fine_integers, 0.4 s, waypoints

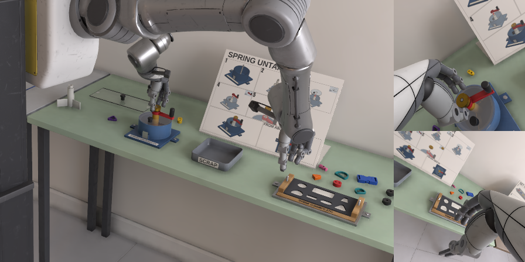R 408 -547 198, 0 0 -100, 100 0 0, 43, tips 14 21 134, 25 80 135, 6 80 135, -11 43 71. L 551 25 109, 0 1 -100, -96 -28 0, 37, tips 14 -24 134, 29 -77 135, 8 -78 135, -11 -44 68. Base. Camera -844 -1128 930, 73 51 -45, 62 -78 11
40797,-54707,19835,-22187,-22185,14,4287,1373,2102,13392,2545,7975,13546,643,8042,13501,-1080,4346,7133,55100,2465,10865,-25132,18802,69,3720,1432,-2441,13354,2939,-7714,13512,830,-7847,13459,-1092,-4389,6750,0,0,0

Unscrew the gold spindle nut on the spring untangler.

40796,-54670,19852,-22184,-22185,13,4324,1376,2090,13430,2558,8035,13555,640,8102,13520,-1080,4347,7164,55053,2445,10915,-22027,22406,47,3567,1399,-2451,13361,2555,-7702,13528,701,-7702,13526,-1092,-4323,7065,-16,20,3
